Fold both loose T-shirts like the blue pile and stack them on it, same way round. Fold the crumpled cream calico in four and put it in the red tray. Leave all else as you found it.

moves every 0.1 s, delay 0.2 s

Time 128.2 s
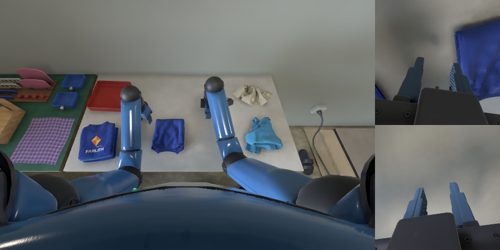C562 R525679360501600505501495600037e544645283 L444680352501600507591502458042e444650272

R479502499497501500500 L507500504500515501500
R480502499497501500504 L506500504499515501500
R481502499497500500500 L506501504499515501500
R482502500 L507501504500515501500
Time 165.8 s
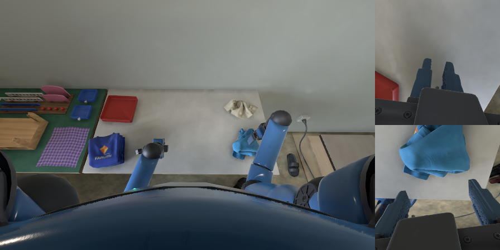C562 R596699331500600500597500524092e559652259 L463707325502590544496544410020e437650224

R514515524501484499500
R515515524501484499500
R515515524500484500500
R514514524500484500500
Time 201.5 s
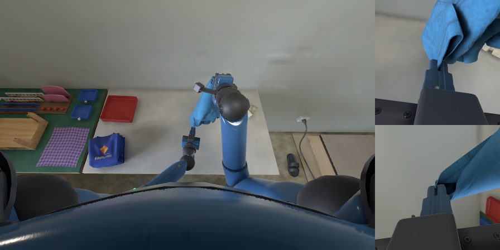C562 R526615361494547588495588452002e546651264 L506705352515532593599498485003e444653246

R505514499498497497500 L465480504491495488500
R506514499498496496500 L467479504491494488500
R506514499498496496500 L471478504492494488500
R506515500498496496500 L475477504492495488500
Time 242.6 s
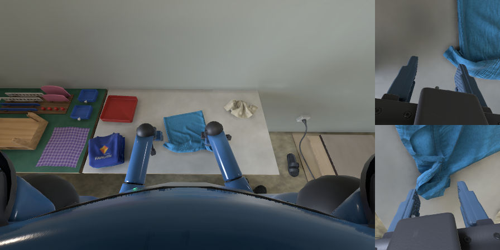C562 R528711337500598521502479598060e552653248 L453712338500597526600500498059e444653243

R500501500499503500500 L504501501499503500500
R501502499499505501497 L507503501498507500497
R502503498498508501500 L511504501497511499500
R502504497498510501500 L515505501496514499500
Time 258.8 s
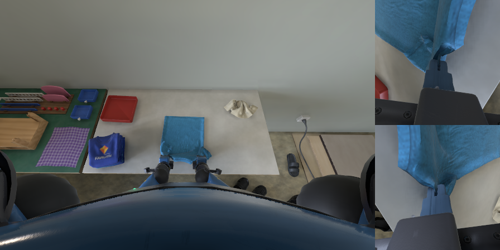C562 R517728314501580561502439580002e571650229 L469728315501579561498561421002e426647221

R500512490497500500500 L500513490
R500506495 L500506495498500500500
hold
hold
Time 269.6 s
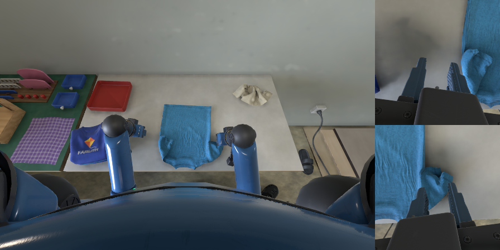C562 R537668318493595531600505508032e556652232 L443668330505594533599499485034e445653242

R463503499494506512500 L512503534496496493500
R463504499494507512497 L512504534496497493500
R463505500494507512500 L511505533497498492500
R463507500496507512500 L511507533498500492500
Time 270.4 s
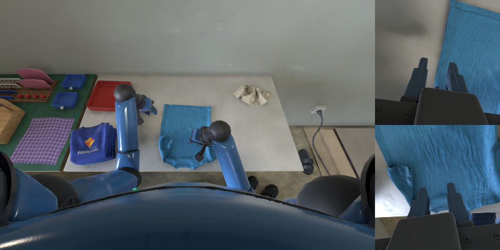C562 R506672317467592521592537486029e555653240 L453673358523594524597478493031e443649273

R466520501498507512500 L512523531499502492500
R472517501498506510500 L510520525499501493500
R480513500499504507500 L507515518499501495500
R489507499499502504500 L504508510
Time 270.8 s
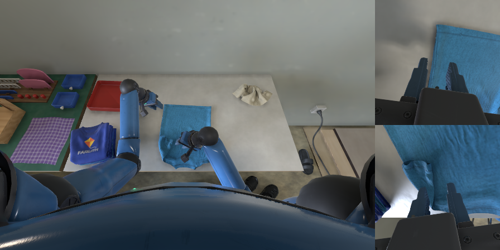C562 R488681318452585521581553473029e556653240 L459683374538590519593463491031e442645285

L502502503501500499500
hold
hold
R498502498500500498500 L500502501499500503500
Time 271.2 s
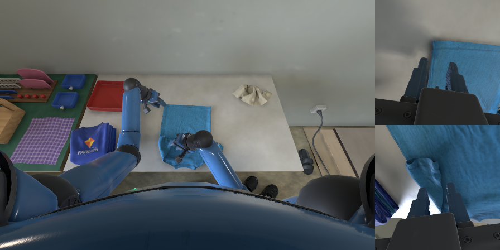C562 R482684317447582521576557468029e557653240 L462687380543589518590458491031e442643289

R495504496499500496500 L501504502498500506500
R492506493498500495500 L502506503498499508500
R491508492498500493503 L502509503497498510500
R491509492497500492500 L502510502496498512500
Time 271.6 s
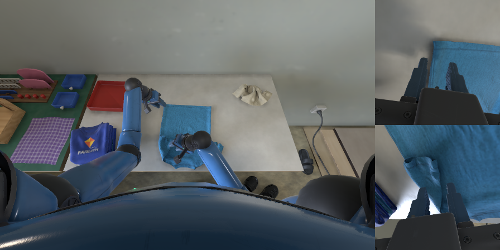C562 R481685317449584521577555468029e556653241 L462688380539591517592462491031e443642291

R491511494497500492500 L501511501496498512497
R490512496497500493500 L502512501497498512500
R491512498497500493500 L502512501498498511500
R494510499497500494500 L501509500498499508500
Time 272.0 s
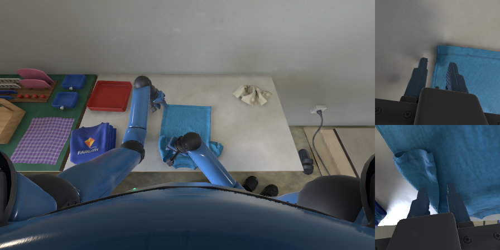C562 R477689314459590518583544466032e553653245 L462692381523597513597478496031e446640294

R496507499498500496500 L501507499499500506500
R498504499499500498500
R499501500500500499500 L500501499500500501500
R500500500500500500497
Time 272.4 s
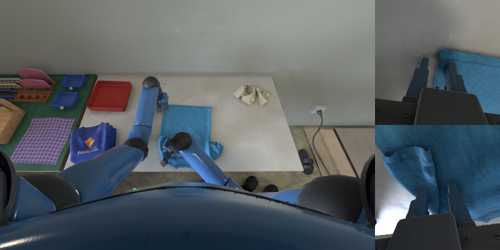C562 R474694313467593514586535464032e549653249 L463696381509599511600491498028e450639295

R500500500500500500500
hold
R500499500500500500496
hold
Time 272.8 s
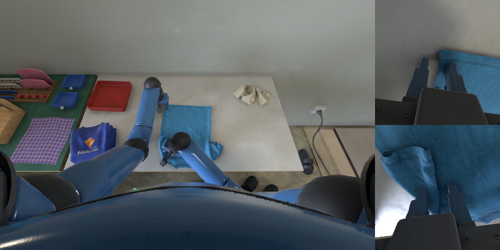C562 R474694313468594514587535464032e549653249 L463697381508599511600492498028e450639295

R500500499500500500503
hold
R500500500
hold
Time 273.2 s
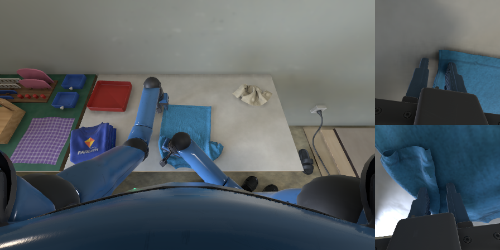C562 R474694313468594514587535464028e549653249 L463697381509599511600492498028e450639295

hold
hold
R499500500500500500491 L502500500500500500495
R498500501500500500490 L503500500500500500489
R497500501500500500490 L503500500
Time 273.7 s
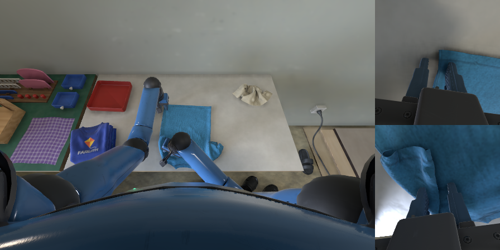C562 R474694313468594514587535464031e549653249 L463697381509599511600492498028e450639295

R497500501 L503500500500500500493
R498500501500500500488 L503500500
R498500501500500500487 L503500500500500500496
R497500500 L504500500
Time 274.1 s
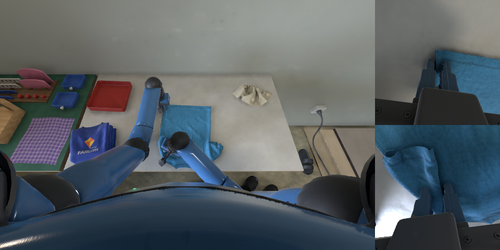C562 R473694313468594514587535464021e548653250 L464697381509599511600492498011e450639295

R497500500500500500479 L504500500500500500495
R498501501 L503500500
R498501501 L503500500
hold
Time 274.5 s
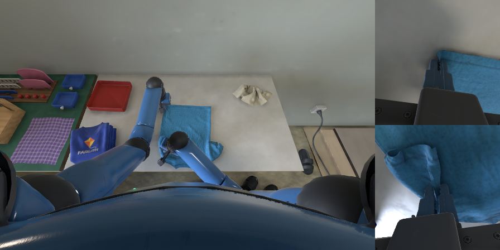C562 R472695314468594514587535464010e547653251 L466697381509599511600492498002e451639296

hold
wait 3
R501495500501501501500 L501497499500499502500
R502490500501502503500 L502493499500499505500
R505486499502503504500 L504489500501499508500
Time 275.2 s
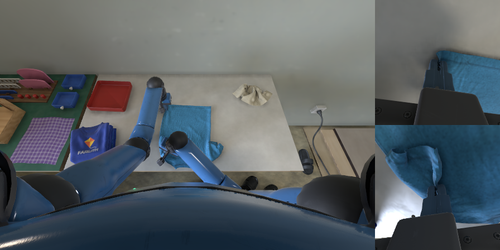C562 R471695314468594514587535464002e547653251 L467697381509599511600492498002e451639296

R508484498503504505500 L507486500501499510500
R511484497503504505500 L509486499501499512500
R513486497503504505500 L511487499501499512500
R514488498503505505500 L513489500502499511500
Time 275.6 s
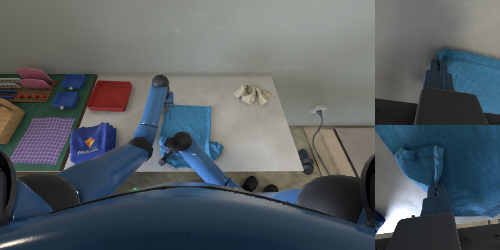C562 R473689313464591518583540462002e550653248 L468693381498599512600502499002e455638296

R516491497503505506500 L513491500502499511500
R517494496503504506500 L514495499501499512500
R518497496503504505500 L515497499501499512500
R518501496503505505500 L515499499501499512500
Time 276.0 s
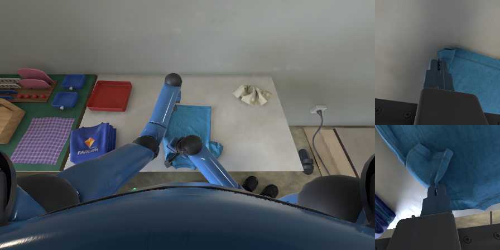C562 R480684312458587525577549458002e557653241 L474688381480597514598520501002e461637297

R518504497504505506500 L515502499501499511500
R516508497504504506500 L514504500502499511500
R514511497503504505500 L512506499502499512500
R512513497503505505500 L510509499501499512500
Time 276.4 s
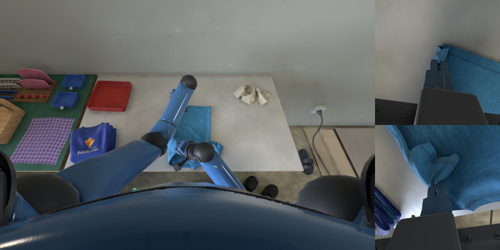C562 R487684311453582532569557456002e565651231 L480688380463592515593537503002e469633299

R509514498503505506500 L508510500501499511500
R506513499503504505500 L505509500501499509500
R504510499502503503500 L503507500501499506500
hold
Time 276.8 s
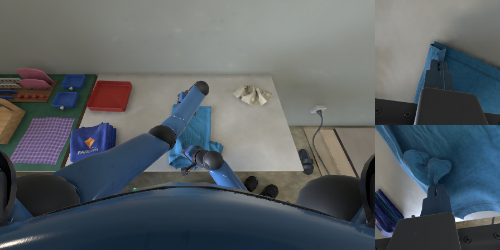C562 R493690309449576539561564454002e570649222 L485691380447583516585553506002e477626303

R500501500 L500500499500500501500
hold
hold
L500500500
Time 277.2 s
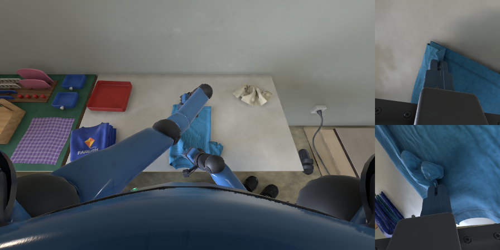C562 R494692309448574542558567454002e571648220 L486693380442580516581558507002e480622305

hold
hold
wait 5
R502500499501500501500 L502500500500500501500
R503501499 L503500500
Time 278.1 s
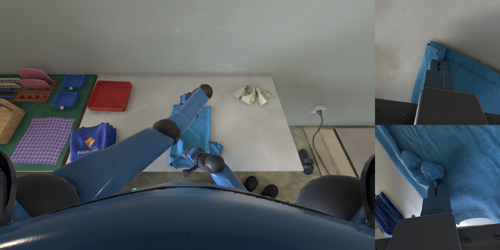C562 R494692309448574542558567454002e571648220 L486693380442580516581558507002e480622306

R504501499501500502500 L504500500500500501500
R505501499 L505501500500500502500
R505501499501500501500 L505501500
R504501500501500501500 L504500500501500501500
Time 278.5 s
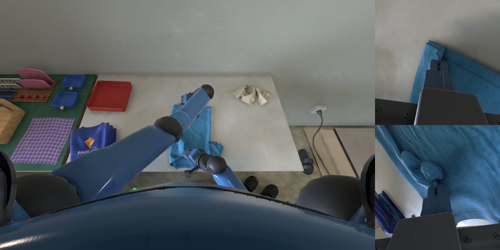C562 R495693309447573542557568455002e572647218 L487693380441579516581559507002e482620307

R502501500 L502500500
hold
hold
hold
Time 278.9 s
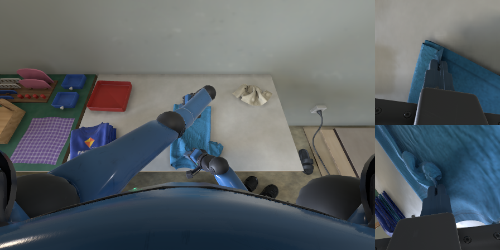C562 R497693309446572543556570455002e571646216 L488694380439578517579560507002e485615309

hold
R504494497500500500516 L504495499499500500516
R508488495499499499500 L509490499499500499500
R514482492498498496500 L513485499500500496500
R519479491498497494500 L513483498501501493500
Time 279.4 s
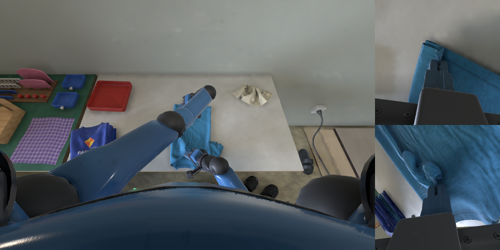C562 R497692308446572543556569455002e572646215 L489693380440578516580560507002e485615309

R520477494498495491500 L508480497502501491500
R518477498499493489500 L502479496503500489500
R519478502499492488500 L498480496503500488500
R521480504498492487500 L497481496503501488500
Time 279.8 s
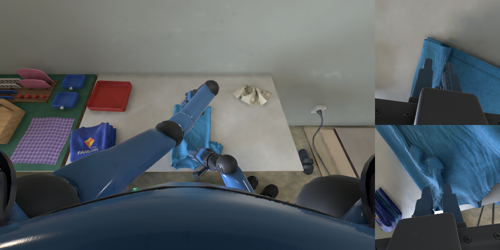C562 R504685305449577539563564456018e570645212 L494687380446582517584554507018e482623303

R522483505499492489500 L495482494503501489500
R523487507501491491503 L493484492503502491504
R524489509502491491500 L490485490502502493500
R525489511503492491505 L487485489502502493505
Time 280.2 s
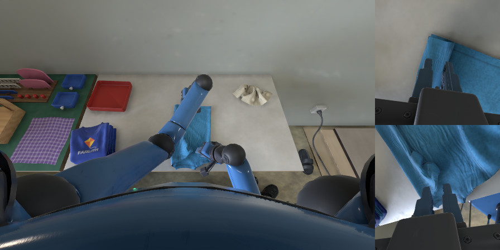C562 R514675306460586532579550464018e563648216 L493677377464591522593535508018e474633296

R526490514503492492500 L483486487502502493500
R526491516502492492500 L480488485502502493500
R526492518502492492500 L477489483502502493500
R527493520502492492504 L475489482502502493504
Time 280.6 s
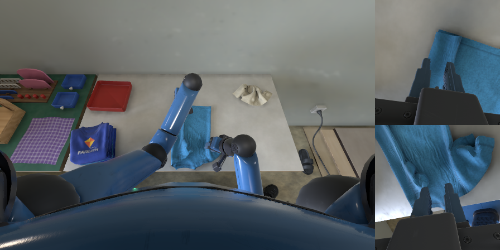C562 R525670311467589530589540477023e557650221 L487671372475593527597524506023e467640289

R529494522502492492500 L472490480502502493500
R530494523503492492500 L469491479502502493500
R530495525503492492500 L466492477501502493500
R530497527502493492503 L464494475501502493503
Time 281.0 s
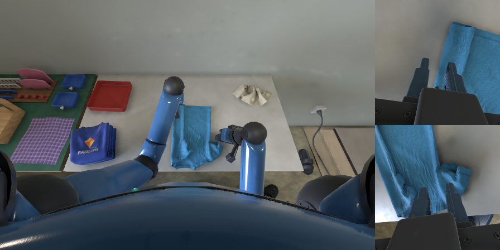C562 R537667320474592529595530490027e553653233 L476666364487594531599513503027e458646280

R526498524502494493500 L469496479502502494500
R520499518502495494500 L477498484501501496500
R511500510 L487499491500500498500
R504500503
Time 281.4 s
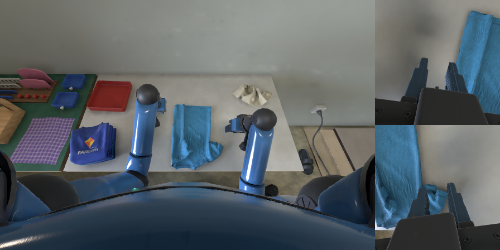C562 R550665331481593530598520502030e553653246 L462663354498594534600502500030e449651268

hold
hold
hold
hold
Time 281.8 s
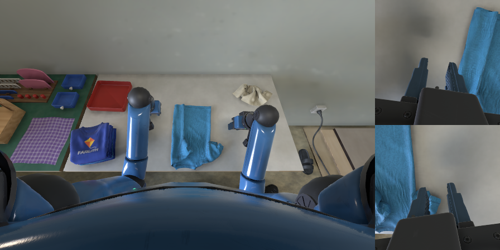C562 R553665334482594531598517505030e553653249 L458663352500594534600500499030e448651266

R498501506 L506500491500502499500
R496502514499499501500 L513501482501505499500
R494504521499499502500 L520502474501507498500
R493506525499499503500 L526503468501508497500
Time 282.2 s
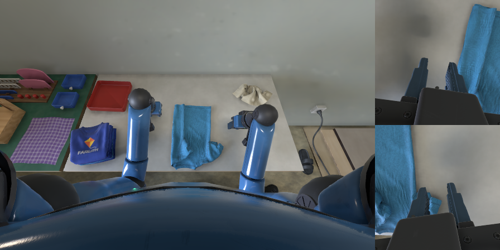C562 R553666334483594531598517504030e553653249 L459663350501594534600499498030e448652265

R492507526499499503500 L530505466501509497500
R492507526499499503500 L531505468501510497500
R492507525499499503500 L531506470501510497500
R492507524499499503500 L531507472501510497500
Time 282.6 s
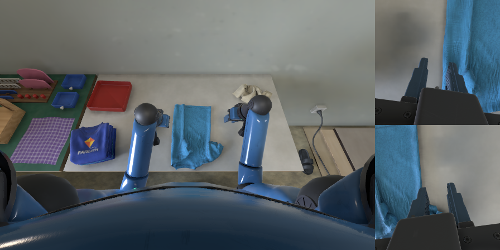C562 R549669346478593528598521506030e554652259 L472665335509593535599496484030e446653253

R492507523499499503500 L532507473501510497500
R492508521499499503500 L534507475501510496500
R492508520499499503500 L534507478501510496500
R492509519499499503500 L535508480501510497500
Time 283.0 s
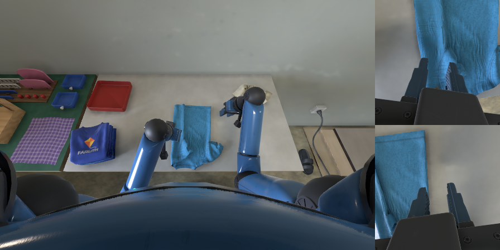C562 R546672357473593526596526507030e555651268 L486667323518592535595492470030e443653243

R493509518499500503500 L535509483501510498500
R493509517498500502500 L536509484502511498500
R493510516497500501500 L537510486503512498500
R493510515496500501500 L538511487504512499503
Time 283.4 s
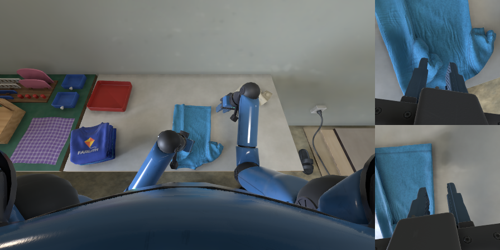C562 R542676365469592523595530507030e555649275 L501671315527590533589490455030e440653240

R493511514497500501500 L539512488504512499500
R493511513497500501500 L540513488503512499500
R493512512496500501500 L540514490504512499500
R493511511497500501500 L540514492504512499500
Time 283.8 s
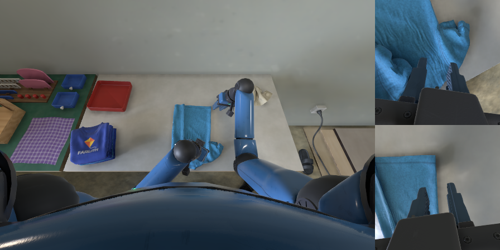C562 R539681372468593518595532506030e555646283 L518676309534588533579492439033e440653242

R494509508498500501500 L533512495503510499500
R496506505498500500500 L524508497502507499500
R498503502 L512504498
L503501500
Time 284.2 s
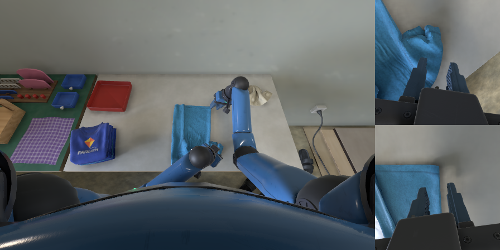C562 R536686376466593514594534504030e554643288 L534682305540586531569495427033e444653246

R500500500
L500499500
hold
hold
R500501500 L503503502
